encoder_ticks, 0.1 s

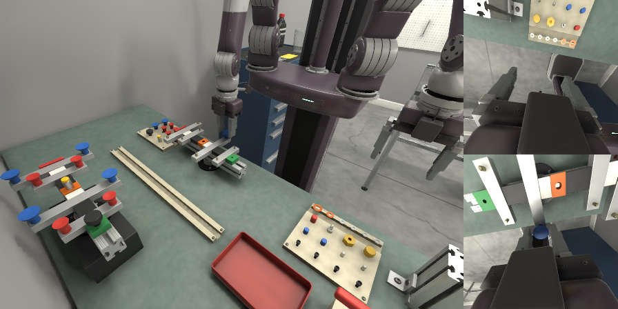R joints -15 17 36 109 0 19 15, 359 -111 114, -1 0 -100, 1 -100 0, 39. L joints 35 6 25 113 0 36 -34, 321 371 219, 0 1 -100, 0 -100 -1, 94. Torso joints 740. Base. Camera 837 317 501, -61 -51 -61, -66 75 3
1882,2239,2455,3292,2044,2259,2214,39,2444,2112,2333,3333,2043,2458,1656,94,740,0,0,2048

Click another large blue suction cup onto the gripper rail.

1911,2200,2429,3308,2044,2309,2208,39,2444,2111,2333,3334,2043,2458,1656,94,740,0,0,2048
